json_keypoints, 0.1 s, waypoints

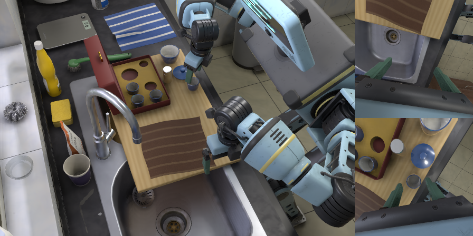R 397 -173 84, 12 -14 -98, -76 -65 0, 60. L 456 248 150, -1 0 -100, -100 -1 1, 110. Base. Camera 784 821 1141, -20 -60 -77, -95 33 -1
{"right": {"points": [383.4, -156.6, 202.5, 427.7, -146.8, 84.4, 367.0, -198.9, 84.4]}, "left": {"points": [456.6, 248.0, 270.3, 390.9, 247.9, 150.7, 520.9, 248.8, 150.0]}, "base": [0.0, 0.0, 0.000]}

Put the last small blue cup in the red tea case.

{"right": {"points": [381.8, -155.6, 202.5, 425.8, -146.3, 84.2, 364.9, -198.2, 84.6]}, "left": {"points": [456.6, 249.5, 270.3, 391.0, 248.7, 150.6, 521.0, 248.3, 150.0]}, "base": [-0.3, -0.3, 0.000]}
